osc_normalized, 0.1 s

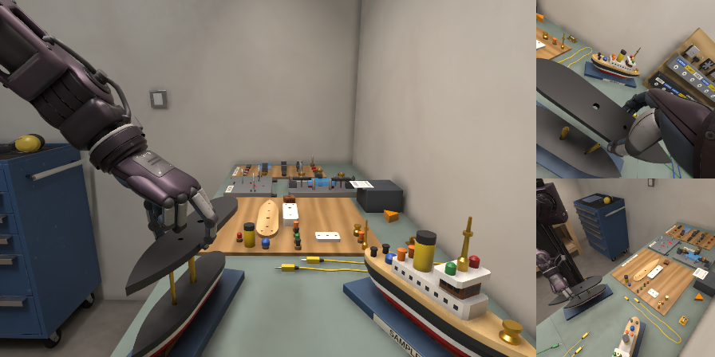R 181 -587 183, 11 3 -99, 40 -92 1, 53, tips 13 8 105, 20 74 106, 5 74 105, -9 36 47, -18 35 43. Base. Camera -47 -904 357, 77 59 -26, 61 -80 -1

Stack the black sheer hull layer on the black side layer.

[0.001, 0.042, -0.018, 0.000, 0.000, 0.000, 0.04, 0.000, 0.000, 0.000, 0.000, 0.000, 0.000, 0.000, 0.000, 0.000, 0.000, 0.000, 0.000, 0.000, 0.000, 0.000, 0.000, 0.000, 0.000]
